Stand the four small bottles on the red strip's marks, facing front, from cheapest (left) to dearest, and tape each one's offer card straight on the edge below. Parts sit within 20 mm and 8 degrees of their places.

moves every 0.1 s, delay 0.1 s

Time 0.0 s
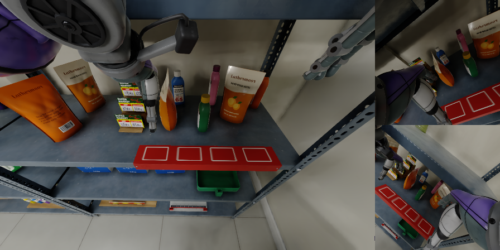C545 R549518282500600500485500599096t515488623i521606624m504606625r487607622e615490219 L479545308500600500515500401096t515512623i521394624m504394625r487393622e407504273 E492544

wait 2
Li501500500r500511501
Li502500500m501500500r500542494
Li502500500m502500500r502563467
Lr503551448
Lr503523456
hold
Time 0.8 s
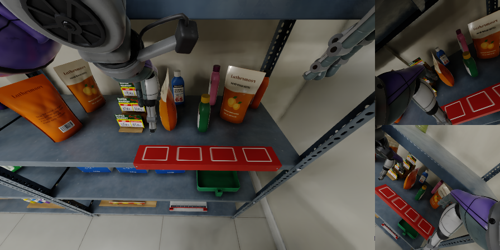C545 R549518282500600500485500599096t515488623i521606624m504606625r487607622e615490219 L479545308500600500515500401096t515512623i523394624m506394625r490460581e407504273 E492544

Lr500500492
Li501502501r500499496
R498499498499499503500 L502504501502500498500t500494501i501509501m500506500
R496499494497498508500 L506512503505500494500t500489501i500514501m500512500
R495498491495498511500 L510518506507499489500t500489501i500512500m500512500
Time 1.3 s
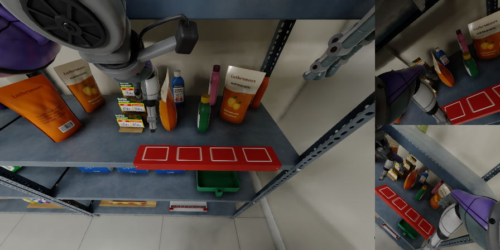C545 R548518281497600499484500599096t515488623i521606624m504606625r487607622e616493220 L479546309502600502515502401094t515509624i524401626m506397625r490460566e407506274 E492544

R495497491495498513500 L515521510508498486500t500488500i500510500m500512500
R494496491494497514500 L521522516510495483500t500487500i500511500m500512500
R493496490493496516500 L529521522511493480500t500488500i500505500m500512500
R492494489490497519500 L534516527510490478500t500494500i500504500m500505500
R492492488488498522500 L536510529509487478500t500496500i500503500m500504500e524524519
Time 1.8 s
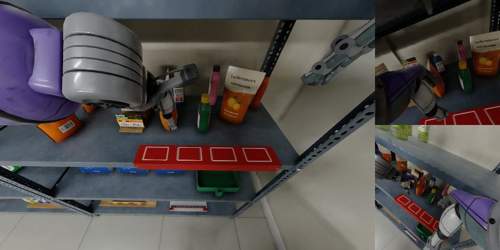C545 R544516275472595487478507597096t515488623i521606624m504606625r487607622e623506227 L491556317530593520525513404058t515490624i524417626m506417625r490459566e409520279 E492544

R492490490485499523500 L533501530507483478500t500495500i500504500r500500499e528519519
R492489492482500522500 L528493531505482478500t501482498i499509499m500509498r500500497e528515516
R492488494480502520500e502523524 L521487531502482480500t500496500i500503500m500503500r499500500
R491486495478505518500e500523526 L516484530500483482500t500504500i500498500m500499500r500500501
R493486497477507516500 L510487522500488487500
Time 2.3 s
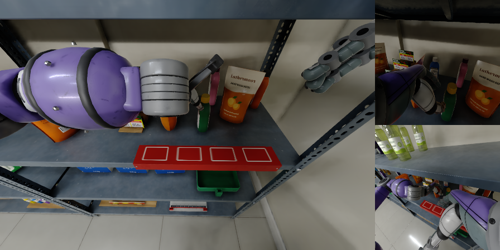C545 R539509270438569462473527593096t515488623i521606624m504606625r487607622e625521241 L507554334552575540556505417040t516479624i523424625m506423625r490459565e423527287 E492544

R495488499476509515500 L505493511
R497490499475509513500 L501499503500499498500
R499491500475510512500
R501493500475510511500 L499500499500500500500
R503496500474510511500
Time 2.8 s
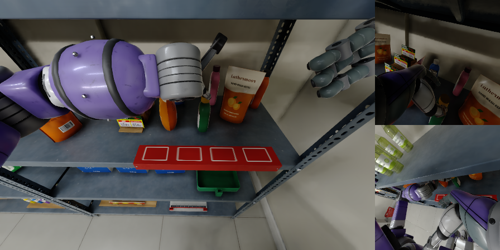C545 R536501269418531452477559577096t515488623i521606624m504606625r487607622e622534255 L509551339556570544563499422051t515486624i524420625m506420625r490459566e424528288 E492544

R505498500474511511500 L500500500
R507500500475511510500
R509502500475511510500
R511504500475511510500
R512506501475511510500
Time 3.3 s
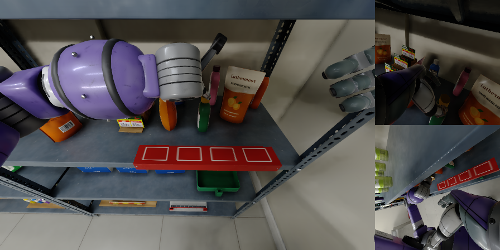C545 R539500269407493464476584548096t515488623i521606624m504606625r487607622e617551259 L509551339556570544563500422051t515486624i524420625m506420625r490459566e424528288 E492544

R512508501475511510500
R513509501474511510500
R514510501475510510500
R515512502475511510500
R515513503475511510500
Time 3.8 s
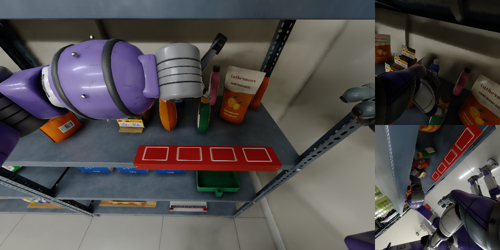C545 R546503271406466493465593512096t515488623i521606624m504606625r487607622e612568254 L509551339556570544563500422051t515486624i524420625m506420625r490459566e424528288 E492544

R516513503475511510500
R516513503475511510500
R516514504474511510500
R516515504475510510500
R516516504476510510500
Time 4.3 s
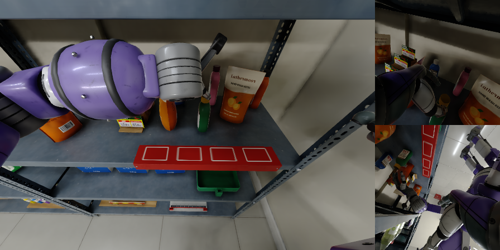C545 R555510275416455531447582479096t515488623i521606624m504606625r487607622e606580243 L509551339556570544563500422051t515486624i524420625m506420625r490459566e424528288 E492544

R516516504475511511500
R515516503475511510500
R516517503475511510500
R516517503475511510500
R516517503475512511500
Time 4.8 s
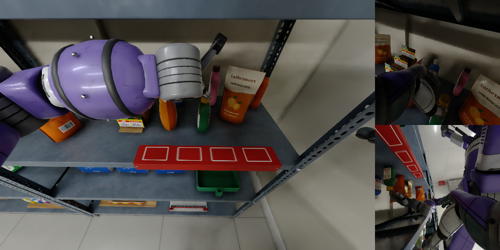C545 R564519278434463566428556459096t515488623i521606624m504606625r487607622e602587228 L509551339556570544563500422051t515486624i524420625m506420625r490459566e424528288 E492544

R516517503476512511500
R516518502476511510500
R516518502476511510500
R516518502475512511500
R515518501475512511500
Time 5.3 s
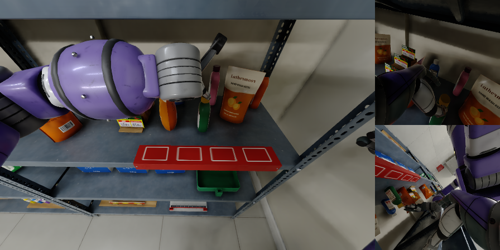C545 R573529280456488589411521459096t515488623i521606624m504606625r487607622e598587212 L509551339556570544563500422051t515486624i524420625m506420625r490459566e424528288 E492544

R515518500475512510500
R516518500475512510500
R516519500475512511500
R515519500476512511500
R514520499476512510500
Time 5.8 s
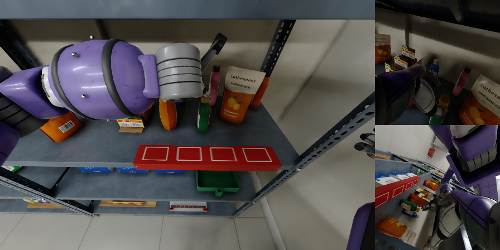C545 R583540281475524594403488478096t515488623i521606624m504606625r487607622e598582198 L509551339556570544563500422051t515486624i524420625m506420625r490459566e424528288 E492544

R514519498476513510500
R515519497475513510500
R515519497475513510500
R515520496475513510500
R514520495476513510500
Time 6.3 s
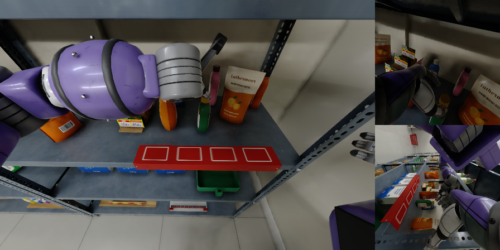C545 R591552279488561579406467511096t515488623i521606624m504606625r487607622e599571186 L509551339556570544563500422051t515486624i524420625m506420625r490459566e424528288 E492544

R515520494476513510500e505478487
R515520493475512510500e506479489
R515520492475512509500
R515520490476512509500
R514519489476512509500
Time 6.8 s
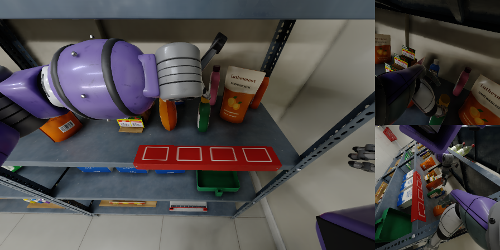C545 R599564274489588547419465547096t515488623i521606624m504606625r487607622e602559181 L509551339556570544563500422051t515486624i524420625m506420625r490459566e424528288 E492544

R515519488475513509500
R515519488475513509500
R514519487475512509500
R514518486475512509500e509486505
R513518485475512508500e508493507
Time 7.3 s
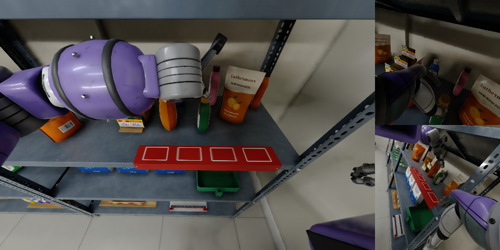C545 R606575266480598507438482576096t515488623i521606624m504606625r487607622e607546181 L509551339556570544563500422051t515486624i524420625m506420625r490459566e424528288 E492544

R511516486478511507500e507494507
R508512490483508505500e505497505
R504505495492504502500
R501501499
hold
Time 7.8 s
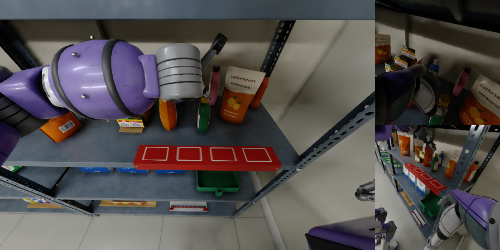C545 R610580260470594483451500587096t515488623i521606624m504606625r487607622e609545183 L509551339556570544563500422051t515486624i523420625m506420625r490459566e424528288 E492544

hold
hold
L506508504t500496500i500503500m500503500
L511516508i500502500m500501500
L512519509t500488499i500505499m500505499r500500498
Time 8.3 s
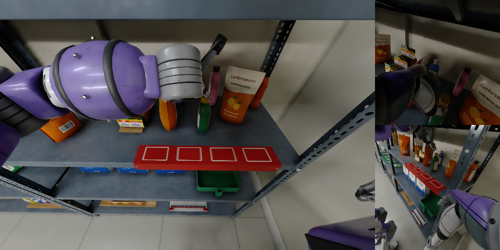C545 R610580260471594483450500587096t515488623i521606624m504606625r487607622e609545183 L510553340556570544563500422048t515485624i523421625m506421625r490459566e427530289 E492544

L510516508t500499500i500501500m501500500r500501500
L505509504t500492499i500505500m500505500r500500499
L502503501t500504501i500500501m500500501r500500501
L500500500
Lt500501500i500502500m500502500
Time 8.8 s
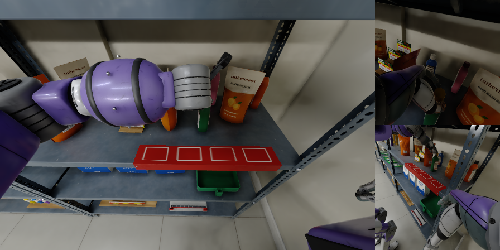C545 R610580260471594483450500587096t515488623i521606624m504606625r487607622e609545183 L513558343556570544563500422039t515479624i524425626m506425625r490460566e429533290 E492544

Lt500495500i500506500m500505500
Lt500495500
Lt500496500i500506500m500505500
Lt500496500i500506500m500505500
Lt500496500i500506500m500505500
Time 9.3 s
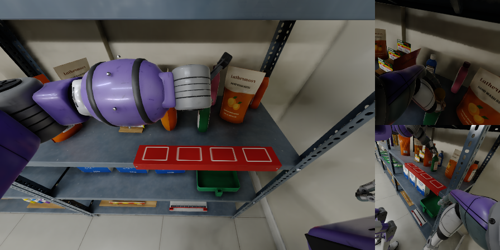C545 R610580260471594483450500587096t515488623i521606624m504606625r487607622e609545183 L513558343556570544563500422029t515475624i524432626m506430625r490460566e429533290 E492544

Lt500496500i500502500m500505500
Lt500499499i500503499m500501499
Lt500490497i499506498m500504498r500500499
Lt501481495i499510497m500507497r500500497
L500499500t502476493i498512497m500510497
L500494500i498512496r500500497
L500490500i498513496m500510496r500500497
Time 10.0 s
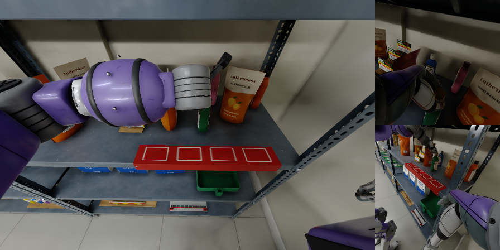C545 R610580260471594483450500587096t515488623i521606624m504606625r487607622e609545183 L513558343555571544563500422023t515473624i524434626m506434625r490460563e429532290 E492544

L500491500
Lr500500497
L500498500
Lt504478493m499510496r500499497e500496500
hold
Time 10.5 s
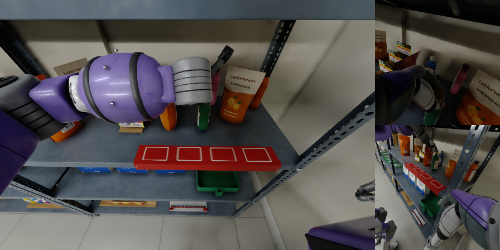C545 R610580260471594483450500587096t515488623i521606624m504606625r487607622e609545183 L513556343555570544563500422023t514473624i524435625m507434625r490459559e429531290 E492544

hold
Lr499499498
hold
L501499499500501500500
L508499499500508500500
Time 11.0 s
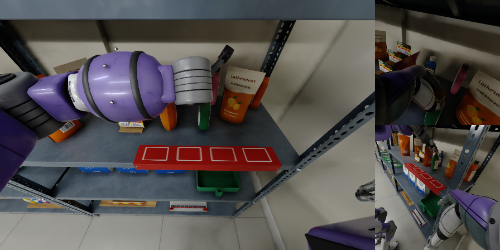C545 R610580260471594483450500587096t515488623i521606624m504606625r487607622e609545183 L514556343556570544562500422023t515473624i524435625m506434625r489458556e429531290 E492544

L517499499499515500500
L524499498498522500500
L527499496498526500500e497499499
L529499494499528500500e499498500
L529499492499527500500e500499500
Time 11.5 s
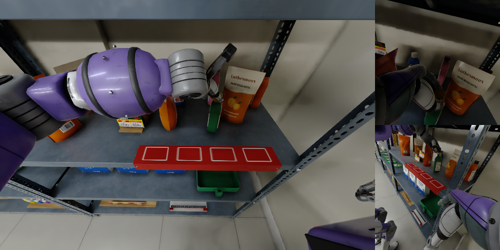C545 R610580260471594483450500587096t515488623i521606624m504606625r487607622e609545183 L526556340567572518528498404023t515473624i524435625m506434625r489458556e428531289 E492544

L529498489499527499500e504499501
L529497486500528499500e506498502
L529499482500528499500e509499503
L529498479500528499500e512500503
L530498476501529499500e517502504
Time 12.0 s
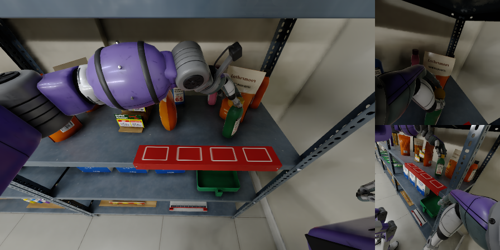C545 R610580260471594483450500587096t515488623i521606624m504606625r487607622e609545183 L542555331568572483479497402023t515473624i524435625m506434625r489458556e433530291 E492544

L529499474501528498500e519506504
L527500472500527498500
L526499470501527498500
L522502472501525499500
L517503477501521499500
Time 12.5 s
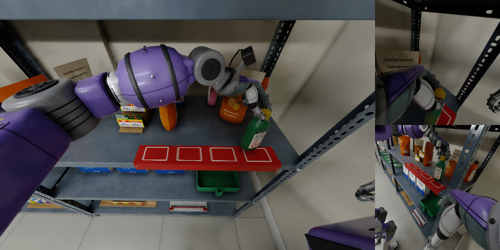C545 R610580260471594483450500587096t515488623i521606624m504606625r487607622e609545183 L555556316554571454436499423023t515473624i524435625m506434625r489458556e444536293 E492544

L509505486500513499500
L503508494t503483495i499510497m500507497r500499500
Lt501494499i500503499m500502499r500499500
L500502501t500501500i500499500m500499500r500501500
L500501501t499501500i499499500m500499500r500501500
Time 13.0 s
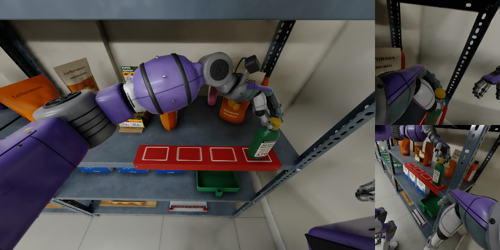C545 R610580260471594483450500587096t515488623i521606624m504606625r487607622e609545183 L558558312549570448427500431025t516474624i524434626m506433625r489457556e448540293 E492544

Lt499502500i499499500m500498500
Lt499502500i500498500m500498500
Lt500505500i500493500m500494500r500500502
Lt500508500i500490500m500491501r500501505
Lr501502506
